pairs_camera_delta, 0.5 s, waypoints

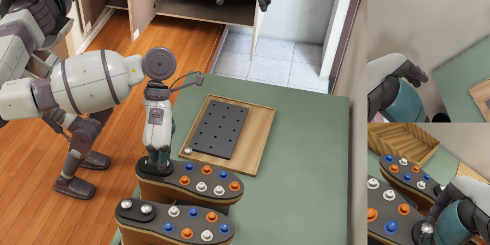R -52 100 1138, 3 72 69, -19 68 -71, 8, tips 23 37 154, 25 76 154, 9 55 79. L 188 -385 1432, 0 73 69, -97 -18 19, 119, tips 22 14 152, 30 -130 154, 6 -130 154. Base. Camera 1052, 0 -73 -69

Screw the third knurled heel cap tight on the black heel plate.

R: position x=-1 y=+0 z=-1 rotation rx=-0.2 ry=+15.4 rz=+16.2 grip=-8 thumb thumb_x=+1 thumb_y=+17 thumb_z=-5 index index_x=+2 index_y=-14 index_z=-5 middle middle_x=+0 middle_y=+0 middle_z=+0 | L: position x=+0 y=+1 z=+0 rotation rx=+0.0 ry=+0.0 rz=+0.1 | base forward=+0 left=+0 turn_left=+0.0
